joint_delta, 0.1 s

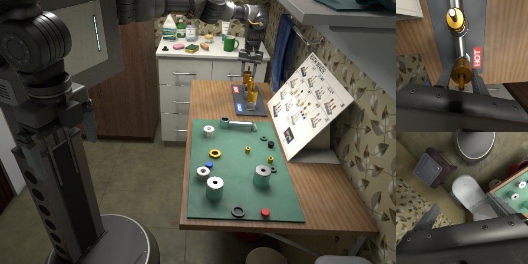R joints 142 38 -124 143 -59 25 -170, 350 -260 1210, 0 0 -100, 0 100 0, 110. L joints 79 65 -105 27 -74 20 153, 390 781 973, 0 0 -100, -99 -13 0, 42. Torso joints 861. Base. Camera 740 -531 1561, -34 74 -58, 90 44 4

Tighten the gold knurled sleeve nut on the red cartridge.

L515503458520517522364490 B500500500
